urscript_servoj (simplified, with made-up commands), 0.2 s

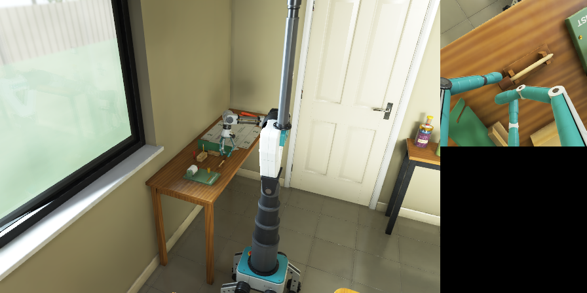R joints -2 64 -3 115 72 -91 -1, 418 -442 865, 2 18 -98, 90 42 9, 38, tips 0 -27 199, -20 -11 178, -23 13 199. Torso joints 423. Base. Camera -206 1388 2009, 30 -82 -48, -94 -34 0
servoj([-0.0372, 1.1105, -0.0448, 2.0139, 1.2641, -1.5920, -0.0163])
rq_move(200)
set_thumb([0.000, -0.027, 0.199])
set_index([-0.020, -0.011, 0.178])
set_middle([-0.023, 0.013, 0.199])
set_torso([0.423])
set_base([0.000, 0.000, 0.0000])

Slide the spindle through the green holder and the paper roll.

servoj([-0.0250, 1.0943, -0.0789, 1.9795, 1.2417, -1.5785, -0.0367])
rq_move(196)
set_index([-0.023, -0.013, 0.174])
